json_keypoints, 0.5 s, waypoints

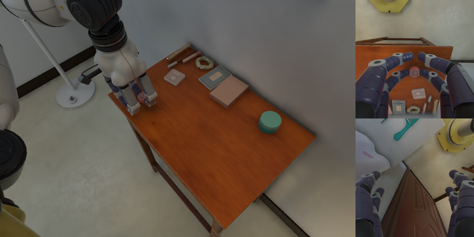R 345 -647 208, 0 0 -100, 0 100 0, 202, tips 29 -117 235, 29 116 235, -29 116 235, -29 -116 235. L 313 603 53, 0 0 -100, -58 82 0, 8, tips 30 19 231, 29 -15 230, -29 -28 234, -29 28 234. Camera 474 119 652, -4 55 -84, 99 -8 -9
{"right": {"points": [344.9, -647.2, 327.9, 344.9, -758.1, 207.9, 344.8, -536.4, 207.8], "thumb": [29.5, -116.6, 234.7], "index": [29.5, 116.4, 234.7], "middle": [-29.5, 116.4, 234.7], "ring": [-29.5, -116.4, 234.7]}, "left": {"points": [313.0, 602.8, 173.5, 305.1, 614.7, 53.5, 321.3, 591.7, 53.5], "thumb": [29.7, 19.0, 230.8], "index": [29.5, -14.7, 229.5], "middle": [-29.5, -28.3, 233.6], "ring": [-29.5, 28.0, 233.7]}}

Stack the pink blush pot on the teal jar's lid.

{"right": {"points": [344.2, -647.5, 327.8, 344.2, -758.4, 207.8, 344.2, -536.7, 207.8]}, "left": {"points": [347.5, 590.8, 177.6, 339.8, 602.4, 57.6, 355.6, 579.9, 57.6], "thumb": [29.7, 18.8, 230.7], "index": [29.5, -14.1, 229.5], "middle": [-29.5, -14.0, 228.7], "ring": [-29.5, 13.9, 228.7]}}
